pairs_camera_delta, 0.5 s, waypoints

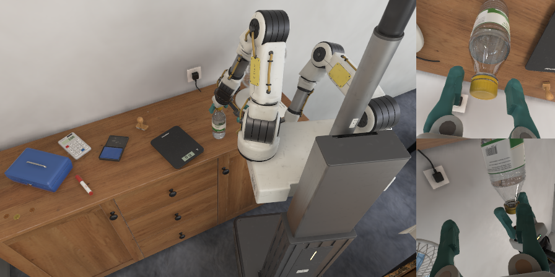R 150 -108 1279, -91 -30 28, -41 69 -59, 72. L 44 -131 1247, -17 32 93, -89 36 -29, 52. Camera 1839, -2 -65 -76

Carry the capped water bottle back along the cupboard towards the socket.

R: position x=+0 y=+0 z=+0 | L: position x=-1 y=-1 z=+0 rotation rx=+0.0 ry=-0.2 rz=+0.2 grip=-40
